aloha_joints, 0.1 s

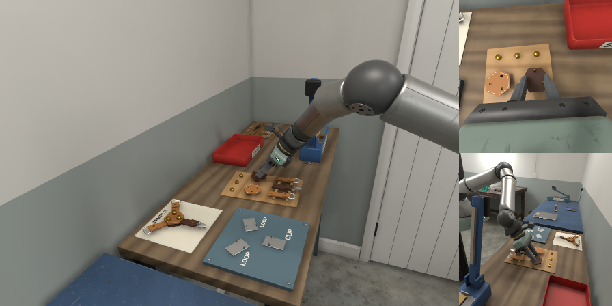R joints -12 62 -55 96 -71 -52 -100, 683 -220 42, 63 4 -78, 7 -100 0, 34. Torso joints 542. Base. Camera 409 617 516, 39 -82 -41, -91 -41 -5
[-0.203, 1.087, -0.954, 1.669, -1.242, -0.912, -1.737, 0.31, 0.542, 0.000, 0.000, 0.000]

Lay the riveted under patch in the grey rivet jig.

[-0.219, 1.057, -0.964, 1.684, -1.273, -0.925, -1.738, 0.22, 0.542, 0.000, 0.000, 0.000]
